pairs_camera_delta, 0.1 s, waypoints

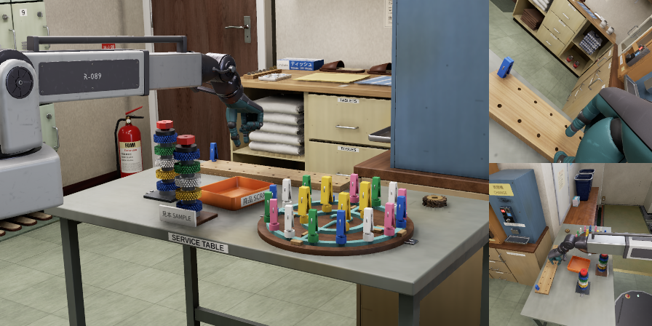R -6 -60 2041, 4 97 23, 56 -21 80, 8, tips 15 28 121, 15 67 123, 6 36 87, -8 32 78, -18 32 70. Base. Camera 542, -3 -97 -24

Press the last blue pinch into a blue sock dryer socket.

position x=-47 y=-18 z=+86 rotation rx=+0.4 ry=-0.3 rz=+0.5 grip=+1 thumb thumb_x=+0 thumb_y=+0 thumb_z=+0 index index_x=+0 index_y=+0 index_z=+1 middle middle_x=+0 middle_y=+0 middle_z=+0 ring ring_x=+0 ring_y=-1 ring_z=-1 little little_x=+1 little_y=+0 little_z=+0 | base forward=+0 left=+0 turn_left=+0.0
